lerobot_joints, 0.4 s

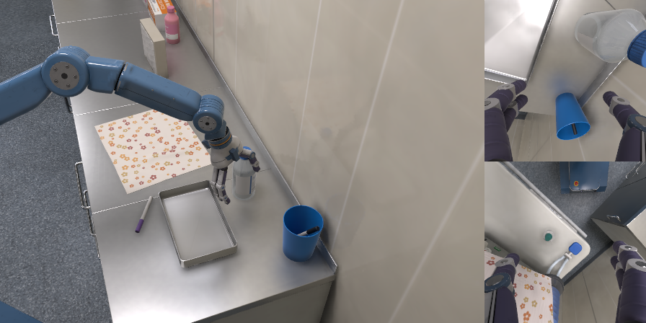R joints 161 0 85 0 -75 -90, 547 -225 362, 0 0 -100, 0 100 0, 126, tips 0 -75 146, 12 74 147, -12 74 147. L joints 127 36 57 -21 -46 -133, 674 556 160, 32 11 -94, 33 92 21, 108, tips 0 63 145, 12 -62 147, -12 -62 147. Torso joints 775. Camera 999 -218 1052, -27 66 -70, 91 41 3
{"right_j1.pos": 161.0, "right_j2.pos": 0.0, "right_j3.pos": 84.6, "right_j4.pos": 0.0, "right_j5.pos": -75.4, "right_j6.pos": -90.0, "right_grip.pos": 100, "right_thumb_x.pos": 0.0, "right_thumb_y.pos": -74.9, "right_thumb_z.pos": 145.6, "right_index_x.pos": 11.5, "right_index_y.pos": 73.6, "right_index_z.pos": 146.7, "right_middle_x.pos": -11.5, "right_middle_y.pos": 73.6, "right_middle_z.pos": 146.7, "left_j1.pos": 127.4, "left_j2.pos": 35.9, "left_j3.pos": 56.6, "left_j4.pos": -21.3, "left_j5.pos": -46.3, "left_j6.pos": -132.7, "left_grip.pos": 86, "left_thumb_x.pos": 0.0, "left_thumb_y.pos": 63.0, "left_thumb_z.pos": 145.3, "left_index_x.pos": 11.5, "left_index_y.pos": -62.1, "left_index_z.pos": 146.7, "left_middle_x.pos": -11.5, "left_middle_y.pos": -62.1, "left_middle_z.pos": 146.5, "t1.pos": 775.1}

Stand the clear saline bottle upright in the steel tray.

{"right_j1.pos": 161.0, "right_j2.pos": -0.1, "right_j3.pos": 84.6, "right_j4.pos": 0.1, "right_j5.pos": -75.4, "right_j6.pos": -90.0, "right_grip.pos": 100, "right_thumb_x.pos": 0.0, "right_thumb_y.pos": -74.9, "right_thumb_z.pos": 145.6, "right_index_x.pos": 11.5, "right_index_y.pos": 73.6, "right_index_z.pos": 146.8, "right_middle_x.pos": -11.5, "right_middle_y.pos": 73.6, "right_middle_z.pos": 146.8, "left_j1.pos": 127.4, "left_j2.pos": 32.8, "left_j3.pos": 59.2, "left_j4.pos": -33.2, "left_j5.pos": -47.4, "left_j6.pos": -136.5, "left_grip.pos": 86, "left_thumb_x.pos": 0.0, "left_thumb_y.pos": 63.2, "left_thumb_z.pos": 145.2, "left_index_x.pos": 11.5, "left_index_y.pos": -62.0, "left_index_z.pos": 147.0, "left_middle_x.pos": -11.5, "left_middle_y.pos": -61.7, "left_middle_z.pos": 146.8, "t1.pos": 775.1}
